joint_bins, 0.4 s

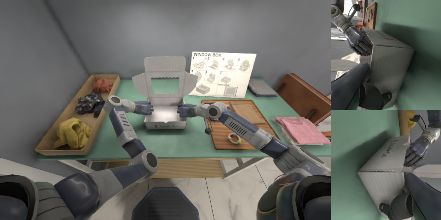R joints 53 60 -91 91 77 -39 -78, 568 -114 34, 65 3 -76, -5 100 0, 1, tips 14 36 124, 18 52 125, 4 52 125, -13 52 121, -29 51 109. L joints -35 43 63 84 14 -98 -134, 583 111 39, 64 -10 -76, 16 99 1, 1, tips 14 -39 123, 22 -56 124, 5 -53 126, -13 -52 122, -28 -52 109. Torso joints 507. Base. Head 0 49. Camera 117 -2 585, 66 0 -75, 0 -100 0

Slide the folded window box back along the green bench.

126 128 129 124 131 128 125 0 128 128 128 128 128 128 128 128 128 128 128 128 128 128 128 129 129 127 124 127 130 128 0 128 128 128 128 128 128 128 128 128 128 128 128 128 128 128 128 128 128 128 128 128
